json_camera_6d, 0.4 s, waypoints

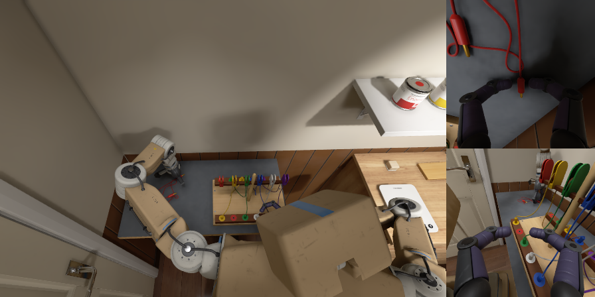R 135 256 864, -91 -7 40, 29 -78 55, 28, tips 0 -23 130, 0 22 131. L -220 150 1131, 7 53 85, -56 -68 47, 25, tips 0 21 130, 0 -21 130. Base. Camera 1012, 0 -57 -82
{"right": {"position": [0.135, 0.256, 0.864], "rotation": [-0.279, -0.616, -0.737, 0.295, -0.785, 0.545], "gripper": 0.028, "thumb": [0.000, -0.023, 0.130], "index": [0.000, 0.022, 0.131]}, "left": {"position": [-0.220, 0.150, 1.131], "rotation": [-0.825, 0.508, -0.249, -0.561, -0.679, 0.473], "gripper": 0.025, "thumb": [0.000, 0.021, 0.130], "index": [0.000, -0.021, 0.130]}, "base": [0.000, 0.000, 0.000]}

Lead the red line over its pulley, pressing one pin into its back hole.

{"right": {"position": [0.135, 0.256, 0.864], "rotation": [-0.279, -0.616, -0.737, 0.295, -0.785, 0.545], "gripper": 0.028, "thumb": [0.000, -0.023, 0.130], "index": [0.000, 0.022, 0.131]}, "left": {"position": [-0.222, 0.150, 1.133], "rotation": [-0.820, 0.514, -0.254, -0.569, -0.674, 0.471], "gripper": 0.012, "thumb": [0.000, 0.015, 0.130], "index": [0.000, -0.013, 0.130]}, "base": [0.000, 0.000, 0.000]}
